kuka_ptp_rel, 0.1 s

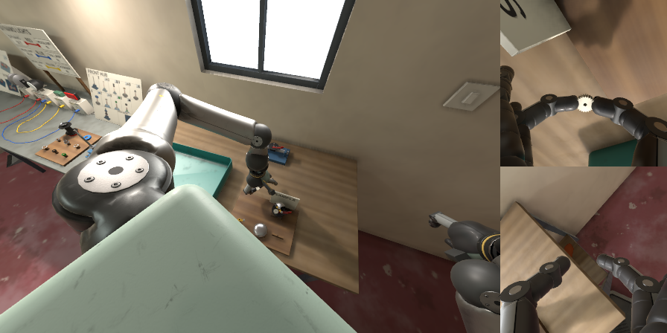R joints 25 34 -33 132 59 -115 100, 537 -234 254, 57 0 -82, -33 -91 -24, 30, tips 0 -25 145, 23 103 129, 0 23 147, -23 98 133. L joints 74 59 -98 123 -74 -25 135, 406 277 54, 10 3 -99, -96 27 -9, 12, tips 0 18 128, 23 -83 143, 0 -13 130, -23 -82 143. Torso joints 783. Base. Head 42 52. Camera 110 51 702, 45 41 -79, 67 -74 0

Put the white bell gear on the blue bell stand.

R: PTP_REL {A1 -0.02, A2 -0.02, A3 0.02, A4 -0.02, A5 0.02, A6 0.01, A7 -0.05}
R: GRIP(30.1)
L: PTP_REL {A1 0.37, A2 0.78, A3 0.09, A4 0.29, A5 0.76, A6 -1.94, A7 -6.38}
L: GRIP(0.0)
